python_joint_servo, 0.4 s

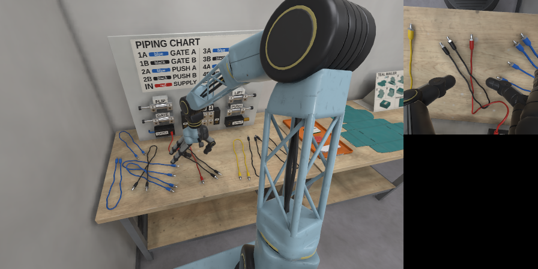R joints 25 20 35 117 -18 50 -67, 597 35 130, -3 -5 -100, 4 100 -5, 60, tips 0 -43 166, 30 124 157, 0 41 169, -30 125 157. Torso joints 469. Base. Head -16 40. Camera 22 180 750, 74 -21 -64, -28 -96 0
arm.servo_j([0.428, 0.341, 0.606, 2.047, -0.306, 0.869, -1.170])
arm.gripper.move(0.060)
arm.move_thumb(0.000, -0.043, 0.166)
arm.move_index(0.030, 0.124, 0.157)
arm.move_middle(0.000, 0.041, 0.169)
arm.move_ring(-0.030, 0.125, 0.157)
torso.move(0.469)
base.move(0.000, 0.000, 0.000)
head.move(-0.281, 0.698)

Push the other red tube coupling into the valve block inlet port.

arm.servo_j([0.287, 0.297, 0.430, 2.049, -0.220, 0.845, -1.245])
arm.move_thumb(0.000, -0.042, 0.166)
